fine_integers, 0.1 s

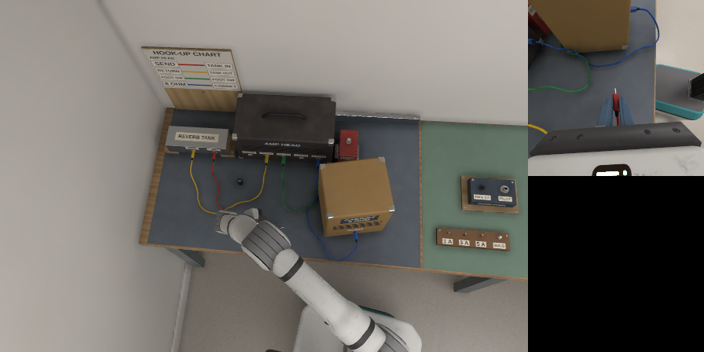R 379 384 63, 25 -59 -77, -93 -37 -1, 11. Base. Camera 40 177 1609, 31 18 -93, 26 -96 -10
37860,38403,6269,21894,-14876,8052,1054,0,0,0

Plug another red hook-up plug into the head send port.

42110,41817,7842,24684,-11571,9210,0,-4,0,0
